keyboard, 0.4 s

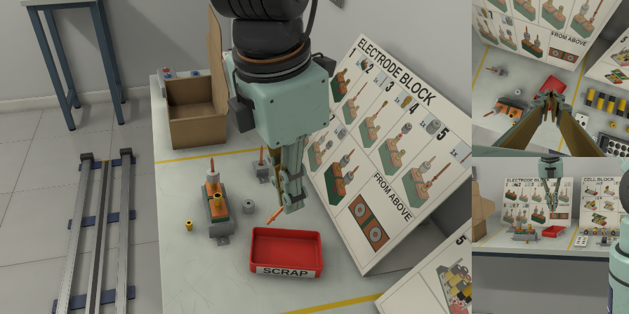R 82 425 430, 17 98 7, 37 0 -93, 4. Camera 574, -1 62 78, 100 1 0

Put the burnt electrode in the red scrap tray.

> d5 f50 s3 x4
